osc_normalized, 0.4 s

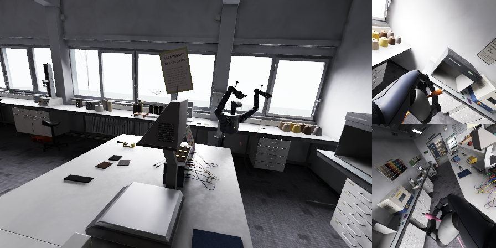R 389 -371 673, 82 43 -38, 43 -90 -10, 2, tips 18 34 106, 19 57 108, 7 44 64, -10 43 57, -22 41 52. L 391 373 672, 82 -43 -38, -42 -90 10, 2, tips 18 -34 107, 19 -56 108, 7 -45 63, -10 -43 56, -22 -42 51. Base. Camera 1189 -2051 761, -69 68 -25, 68 73 7

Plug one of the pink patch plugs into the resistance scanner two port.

[0.000, 0.000, 0.000, 0.000, 0.000, 0.000, 1.00, 0.000, 0.000, 0.000, 0.000, 0.000, 0.000, 0.000, 0.000, 0.000, 0.000, 0.000, 0.000, 0.000, 0.000, 0.000, 0.000, 0.000, 0.000, 0.000, 0.000, 0.000, 1.00, 0.000, 0.000, 0.000, 0.000, 0.000, 0.000, 0.000, 0.000, 0.000, 0.000, 0.000, 0.000, 0.000, 0.000, 0.000, 0.671, -0.028, -0.136]
